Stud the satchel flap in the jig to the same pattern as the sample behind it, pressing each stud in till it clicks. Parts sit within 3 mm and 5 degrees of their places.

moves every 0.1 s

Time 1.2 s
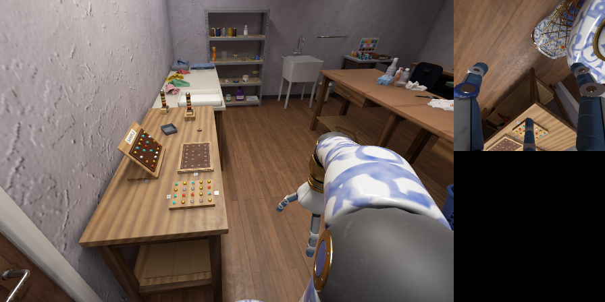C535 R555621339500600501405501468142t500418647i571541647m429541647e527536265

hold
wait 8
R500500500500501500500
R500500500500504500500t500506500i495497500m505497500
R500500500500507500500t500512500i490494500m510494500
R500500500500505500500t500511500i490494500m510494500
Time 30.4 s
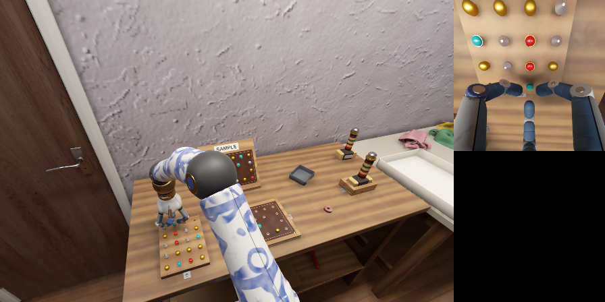C535 R446670375500600500402500521025t500479633i518510632m483510633e492564323

R500500500
hold
R500502500
R500509500
R500517500
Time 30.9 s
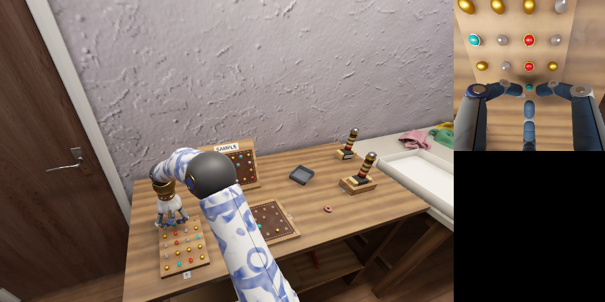C535 R446671375500600500402500521025t500479633i518510632m483510633e492565324

R500517501
R500512500t500504500i498499500m503499500
R500506500t500506500i496498500m504498500
R500503500i496498500m504497500
Rt500505500i496498500m504497500
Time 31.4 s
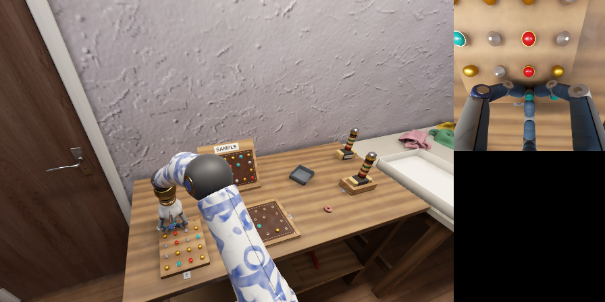C535 R446677375500600500402500521018t500484633i515509633m485509633e491568326

Rt500504500i496498500m504497500
Rt500499500i496498500m502499500
Rt500501498i497499498m503498498
Rt500505496i493496494m508496494
Rt500510494i489494491m512494491
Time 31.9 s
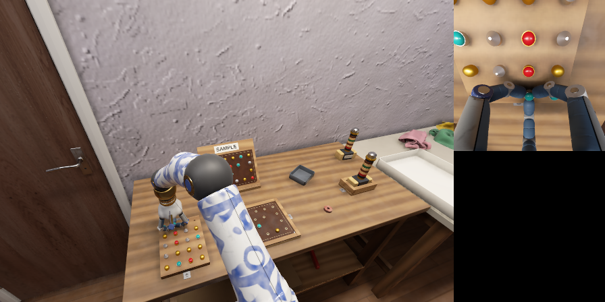C535 R446677375500600500402500521013t500485632i512507632m488507633e491568326

R501498500t500510494i488493491m513493491
R500493500
R500485500m512493491
R502480500
R513482501
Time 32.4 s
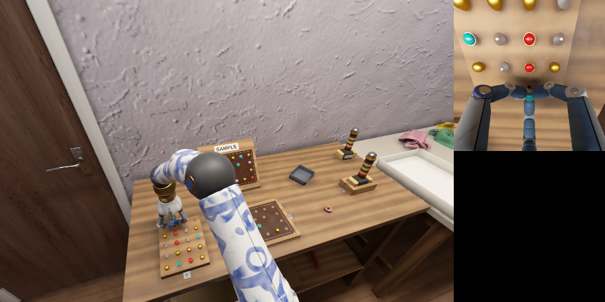C535 R446672375500600500402500521011t500487632i512507632m489507632e492565324

R526488503
R539493505
R547496505
R551498505
R551498505
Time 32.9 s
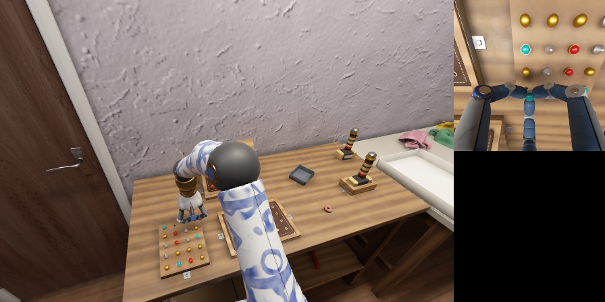C535 R468668378500600500402499521011t500487632i512507632m489507632e504558322

R550499505
R550499506
R550499506
R551500506
R551500505
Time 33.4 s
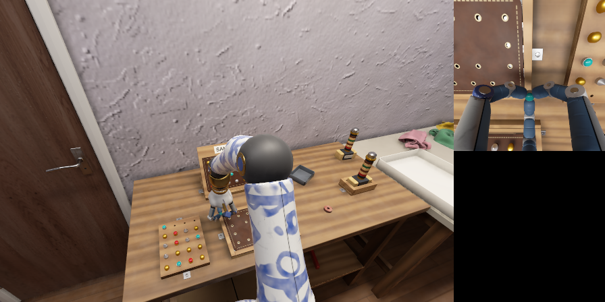C535 R493668381500600500402500521011t500487632i512507632m489507632e517554321

R550500505
R550501505
R550501506
R550501506
R549501506
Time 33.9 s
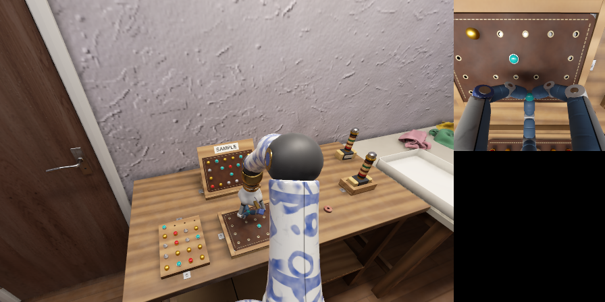C535 R523668384500600500402500521011t500487632i512507632m489507632e530553322

R542502505
R532503503
R517502502
hold
R500500500
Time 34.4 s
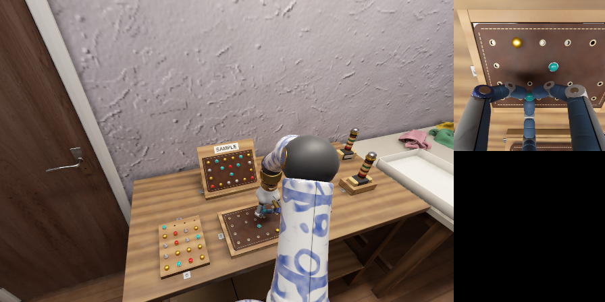C535 R538669386500600500402500521011t500487632i512507632m489507632e536555323

hold
R500501499
R500508499
R500516500
R500517500
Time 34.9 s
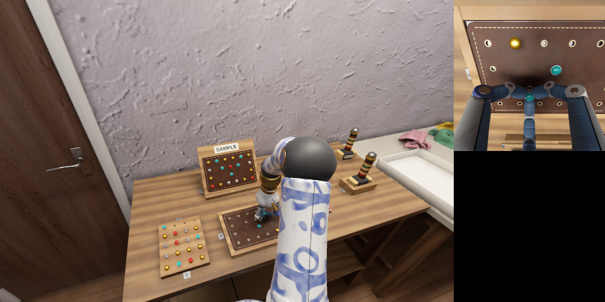C535 R538673386500600500402500521011t500487632i512507632m489507632e536556325

R500513500
R500506500
R500502500
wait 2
R500499500t500504498i494497496m506496496
Rt500499500i499500500m501500500
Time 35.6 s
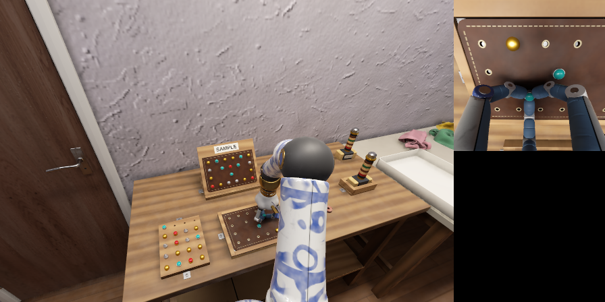C535 R538677386500600500402500521011t500487632i512507632m489507632e536558326

Ri501500500m499500500
R500499500t500498500i501501500m499501500
Rt500498499i502501499m498501499
R500498500t500497499i502501499m498501499
R500495500t500496500i504503500m496503500
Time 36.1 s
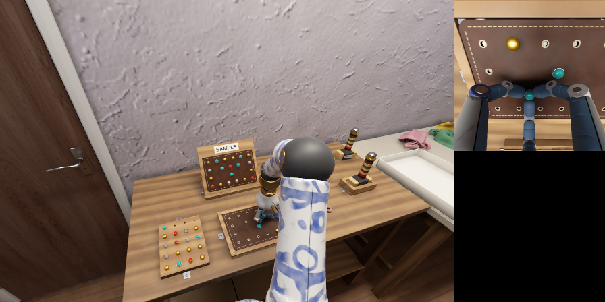C535 R538676386500600500402500521017t500484632i514508631m486508632e536558326

R500492500t500503501i498500501m502499501
R500492500i497499501
R500493500t500505501
R500495500t500505500i496497500m504497500
Rt500504500i496497500m504497500
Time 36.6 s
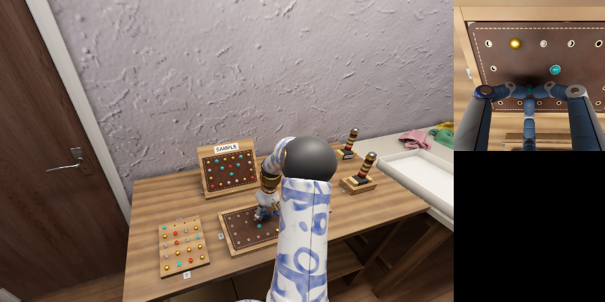C535 R538672386500600500402500521011t500488633i512507632m488507633e536556324

Rt500505500i496497500m505498500
R500501500t500505500i496498500m505498500
R500503500t500505500i496498500m505498500
R500506500t500504500i496498500m504497500
R500511500i495497499
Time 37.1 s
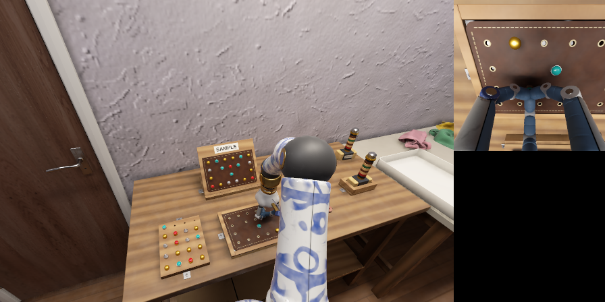C535 R538673386500600501402500521000t500494633i508505633m494505634e536557325

R500515499t500504498i496497497m505496497
R500515499t500507495i491495493m510494492
Rt500510493i486492489m514491489
R500513499t500510494
hold
R500510499t500509496i488492492
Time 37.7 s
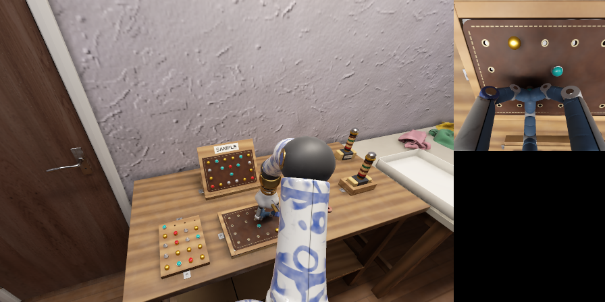C535 R538674387500600501402500521000t500495630i507504630m494505630e536557326

R500499499t500503498i493495495m507494495
R498487499t500493501i503501500m497501500
R487484498t500485502i510506501m489505501
R474488496t500486503i511506502m488506501
R462494495t500491502i508505502
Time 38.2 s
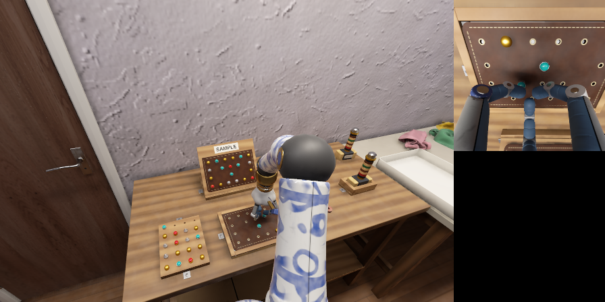C535 R534670386500600501402500521012t500485632i512507631m489507631e533554323

R454497494t500497500
R451498493
R450498494
R451499494
R451500493
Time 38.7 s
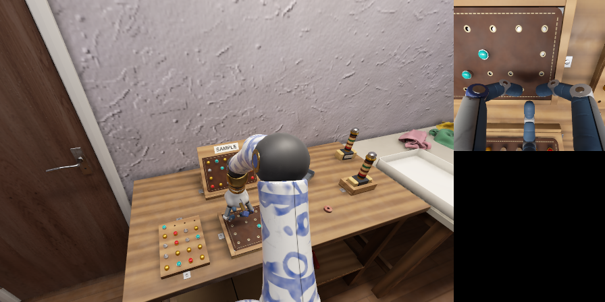C535 R505668381501600500402500521025t500479633i517510633m482510632e522553321

R451500493
R450499494
R450500494
R451500494
R451501494
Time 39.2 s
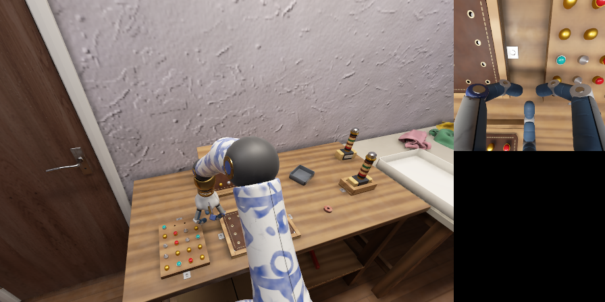C535 R478668378500600500402500521025t500479633i517510633m482510632e509555321

R451501494
R451501493
R450500494
R450501494
R452502494
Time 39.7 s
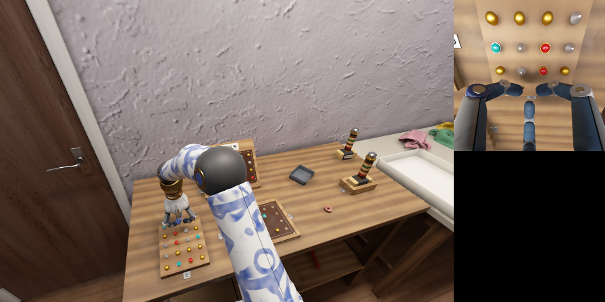C535 R450669374500600500402501521025t500479633i517510633m482510632e495562322

R459502494
R469502496
R483502498
hold
hold
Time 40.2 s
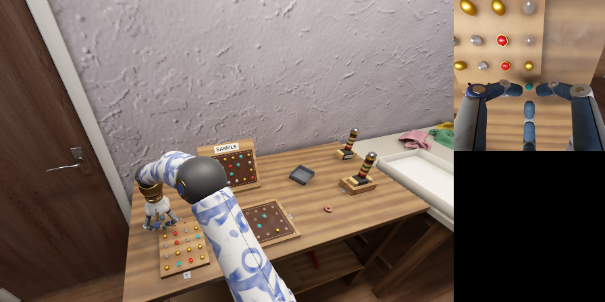C535 R436670372500600500402500521025t500479633i517510633m482510632e488567323

hold
R500509500
R501518500
R501518500
R500512500t500503500i497498500m502499500
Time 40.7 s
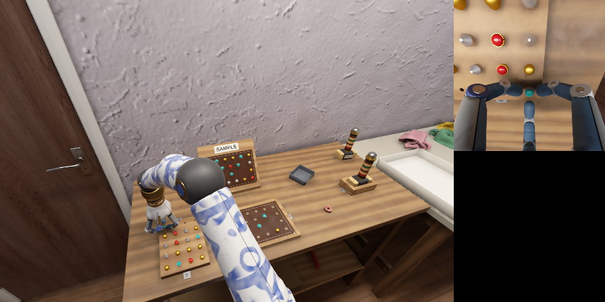C535 R437675372500600500402500521025t500479633i517510633m482510632e487569324

R500506500t500506500i496497500m504498500
R500503500i496497500
Rt500504500i495497500m504498500
Rt500504500i495498500m504498500
Rt500504500i495498500m504498500
